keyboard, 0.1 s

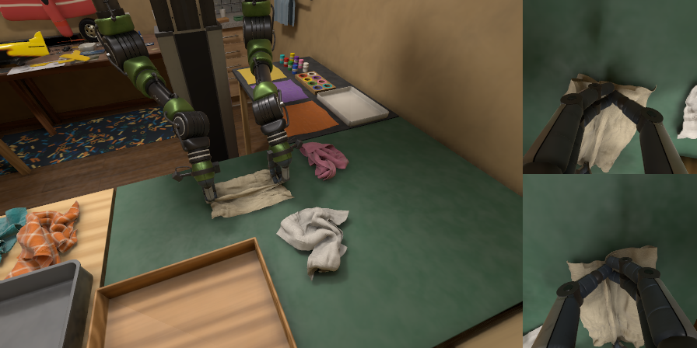R -180 568 482, 0 100 1, -32 -1 95, 0, tips 0 -5 145, 12 3 147, -12 4 147. L 38 567 554, -1 100 0, 48 1 -88, 0, tips 0 6 146, 12 -2 147, -12 -3 147. Base. Camera 600, -3 70 72, 100 4 0

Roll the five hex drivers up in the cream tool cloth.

R> a2 r8 w6 k1 L> a2 r9 w6 k1
